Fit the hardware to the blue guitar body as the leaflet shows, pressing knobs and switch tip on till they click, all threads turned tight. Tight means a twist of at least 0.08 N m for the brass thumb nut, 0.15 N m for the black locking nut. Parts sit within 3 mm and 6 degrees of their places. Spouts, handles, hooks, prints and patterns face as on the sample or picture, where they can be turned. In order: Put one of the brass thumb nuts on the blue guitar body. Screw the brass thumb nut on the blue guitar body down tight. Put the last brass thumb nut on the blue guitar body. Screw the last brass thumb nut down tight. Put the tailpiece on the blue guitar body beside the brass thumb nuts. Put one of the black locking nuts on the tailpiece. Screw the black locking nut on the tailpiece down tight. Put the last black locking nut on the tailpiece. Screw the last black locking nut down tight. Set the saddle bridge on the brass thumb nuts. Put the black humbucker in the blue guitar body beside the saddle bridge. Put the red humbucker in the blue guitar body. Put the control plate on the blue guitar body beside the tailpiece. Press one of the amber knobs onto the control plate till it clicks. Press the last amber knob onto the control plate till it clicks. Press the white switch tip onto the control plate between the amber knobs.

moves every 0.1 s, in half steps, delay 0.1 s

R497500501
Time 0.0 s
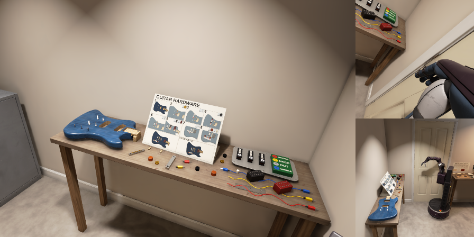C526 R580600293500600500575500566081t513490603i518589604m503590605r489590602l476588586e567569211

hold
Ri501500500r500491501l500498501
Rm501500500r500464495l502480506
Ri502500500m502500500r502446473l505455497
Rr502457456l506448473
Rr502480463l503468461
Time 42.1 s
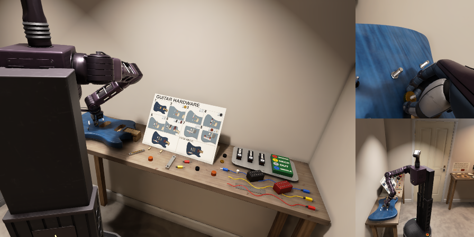C526 R381651516500600500498500600013t512526605i521551606m506552606r491535547l482535543e435569498

R498500499501616498500e368458509
R498500499501616498500e367450502
R498498499503608499500t501509497i499495498m500496498e393466492
R498498499503574499500t500503499i500498499m500499499
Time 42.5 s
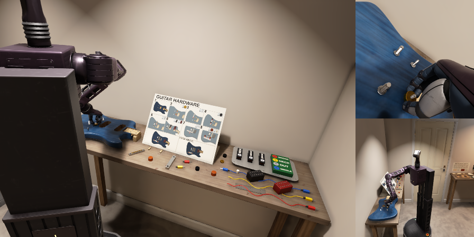C526 R381651516500600500569500573013t513526605i520551606m505551605r492536547l482535542e413562499

Rt500499500i500501500m500501500
Rt501497500i500503500m500503500
Rt501495500i500505500m500505500
Rt501494500i500509500m500507500r500499504l500498502
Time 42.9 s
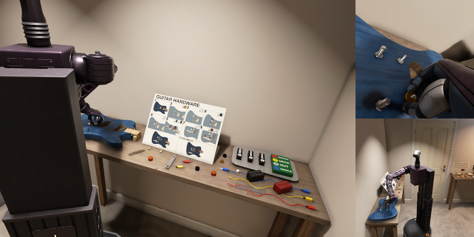C526 R381651516501600500584499555018t512523605i520553605m505554605r492536547l482535542e410562498

Rt500496500i500506500m500505500r500499503l500499504
Rt500499500i500503500r500499505l500499503
R499498497500494500500l501499505
R501498498500456500500i500499500e510482507
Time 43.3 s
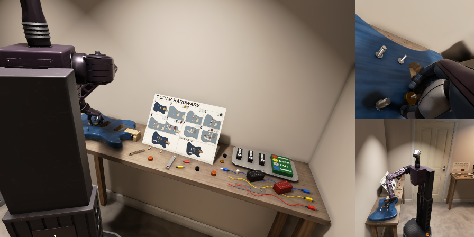C526 R381651516501600500584499555028t513519605i520560605m505560605r492535550l482533546e410562498

R500500500500416500500m501499500r500500502
R501500498498392499500e564492514
R500500496498386499500r500500502e604516511
R502500496500384500500l500500501e620524505
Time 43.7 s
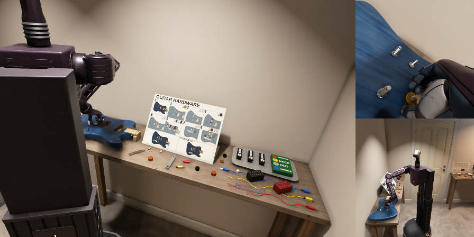C526 R380651516501600500551500586027t513519605i520559605m506559605r492534553l482532549e415559500

R501498498499384502500e621518497
R498498499499384502500r500499501e620518488
R498498499502384501500
R498498499502384501500
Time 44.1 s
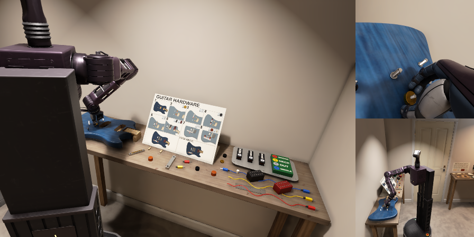C526 R381651516501600499466501594027t513519605i520559605m506559605r492534555l482532550e442563499

R498498499500384500500
R498500499500384500500
R500500500499384502500
R500498500498384499500
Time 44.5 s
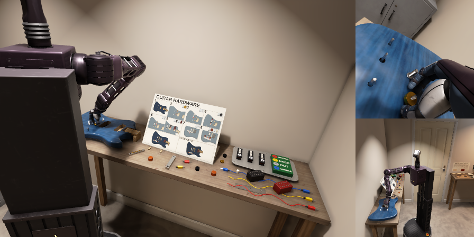C526 R380651516501600501414500551027t513519605i520559605m506559605r492534555l482532550e444557499

R498498499498384499500e456502507
R496496498500386500500e464532502
R500500496498386499500m499501500e470554494
R502500496499386497500e456562490
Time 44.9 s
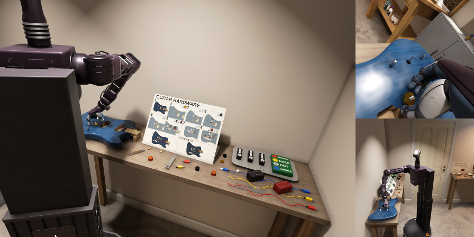C526 R380651516500600501403500474027t513519605i520559605m506558605r492534555l482532550e437556500

R502502496499392497500m500501500
R502500496499428497500
hold
hold
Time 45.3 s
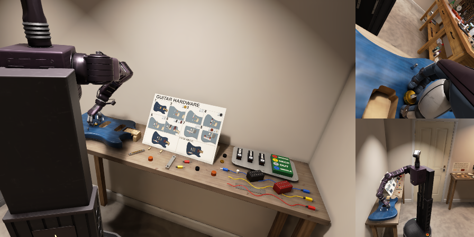C526 R381651516500600500441500419027t513519605i520559605m505559605r492533555l482532550e427566499

R499498497500500500500t500505500i500494500m500495500
hold
Rt500505500i500494500m500495500
Rt500505500i500494500m500495500
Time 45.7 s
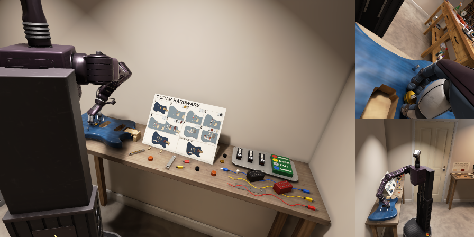C526 R381651516500600500443500418020t513523605i520555606m505556605r492533555l482532550e426566499

Rt500505500i500494500m500495500
Rt499500500i499499500m500494500
Rt500505499i499497499m500498499
R499500497t500510497i499495498m500497498r500501498l500501499
Rt501513496i499493498m499496497r500500497l501500498
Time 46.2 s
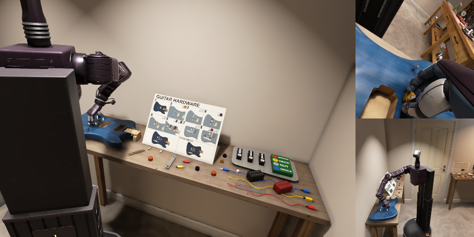C526 R381651516500600500443500418015t513524605i520552606m506552606r492534555l482532550e426566499

Rt501510497i499495498m499497498
Rr500500498l501500498
Rm500496498r500500498l500500498
Rt500510497i499494498r500500498
Rr500500498l500500498
hold
Rr500500498l501501498
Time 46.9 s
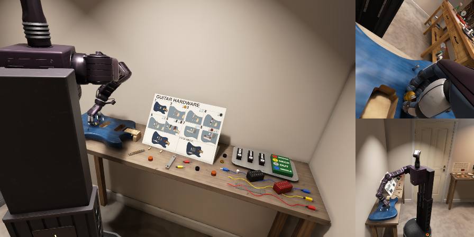C526 R381651516500600500443500418014t513525605i520551605m505552605r492534550l483533545e426566499

hold
Rr500501498l500501498
R497498497m500496499
Rt500511497
Rr499501499l500501499
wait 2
R496498498500544500500m500496498r500501499
R496500498500586500500
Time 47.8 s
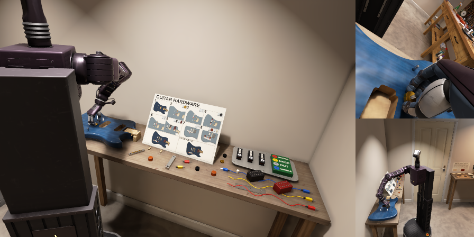C526 R381651516500600500443500418014t513525605i520551605m505552605r491535547l482535543e426566499

R497498497502612501500t500513496
R496498498502616501500
R496498498502618501500t501513496m500495498
R494498500499616502500t502513496
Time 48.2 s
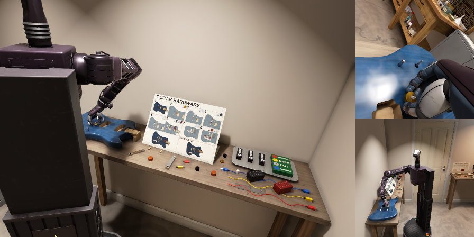C526 R381651516501600500405501469014t512525604i520550605m505552605r491536547l482535543e440560499

R494496500501616503500
R496498500501614503500e478476506
R497498501502616501500e501516498
R497498501501616498500t504514496e522556490
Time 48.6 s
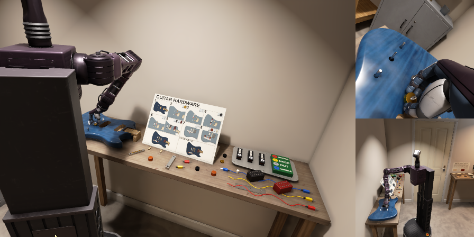C526 R380651516499600500411499546014t511524604i520549605m506552605r491536547l482535543e439552501

R497498501501616498500e523586482
R498500499501616498500
R498500499501616498500e462568488
R498500499501616498500e429536498
